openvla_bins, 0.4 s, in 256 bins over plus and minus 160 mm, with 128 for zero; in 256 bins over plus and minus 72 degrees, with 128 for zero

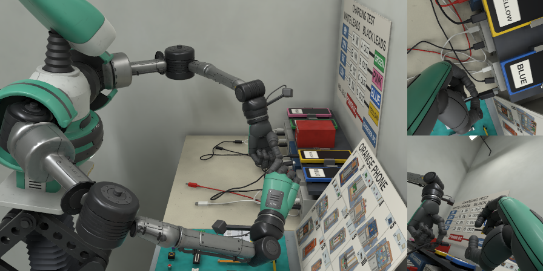R 178 100 1197, 31 -17 94, 13 -97 -22, 7, tips 17 31 106, 18 63 107, 6 43 74, -10 40 66, -21 39 60. L 204 87 1337, 33 78 -53, -1 -56 -83, 0, tips 16 -37 107, 19 -51 108, 6 -44 69, -10 -41 62, -22 -39 56. Base. Camera 714, -2 -93 -36

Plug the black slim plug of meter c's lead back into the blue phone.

128 128 128 128 128 128 17 128 128 128 128 128 128 128 128 128 128 128 128 128 128 128 134 141 132 116 127 135 1 128 126 127 129 130 126 128 128 127 128 128 127 128 128 128 128 128 128
